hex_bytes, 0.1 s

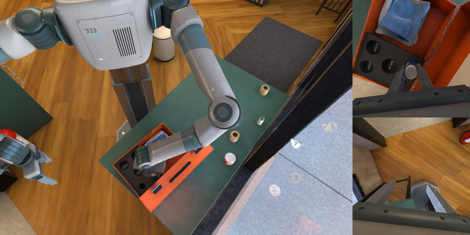R -561 921 255, 0 100 0, -46 0 89, 100. L -121 1023 272, 1 100 3, 98 0 -20, 35. Base. Camera 1103, -1 87 49, 100 1 0

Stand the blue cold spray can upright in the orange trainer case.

8008008008008008003888008008008008008009DC800800800
